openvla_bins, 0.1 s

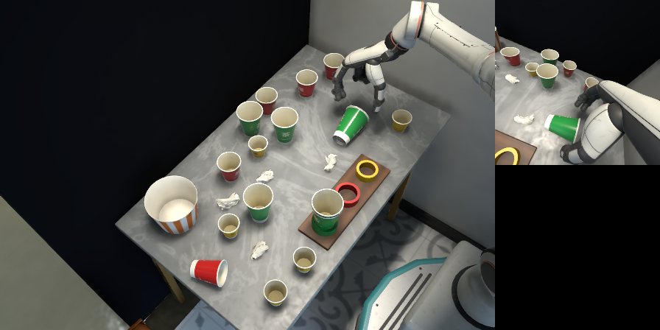R 316 -185 1349, 3 80 60, -71 -41 58, 99, tips 21 7 176, 34 127 178, 9 127 178, -14 58 94, -30 56 85. Base. Camera 1152, -7 -56 -82

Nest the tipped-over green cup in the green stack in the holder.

128 127 130 128 127 126 185 128 128 128 128 128 128 128 128 128 128 128 128 128 128 128 128 128 128
